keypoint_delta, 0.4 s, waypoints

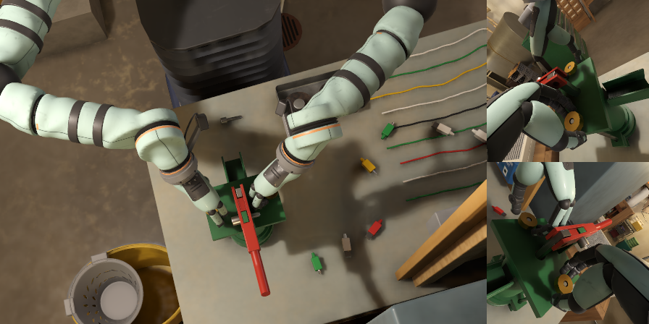R -159 1083 280, -1 100 1, 56 1 -83, 30, tips 11 19 104, 20 60 106, 6 62 106. L -51 1085 305, 1 100 1, 75 -1 67, 30, tips 13 -18 104, 21 -60 105, 5 -61 105. Base. Camera 1303, -9 94 32, 100 9 0

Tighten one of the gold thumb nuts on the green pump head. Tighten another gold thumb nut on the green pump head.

R498500497475499463527499536t502498500i500501500m500500499 L500500500457501521536500479t500502500i499498500m500499500 B500500500
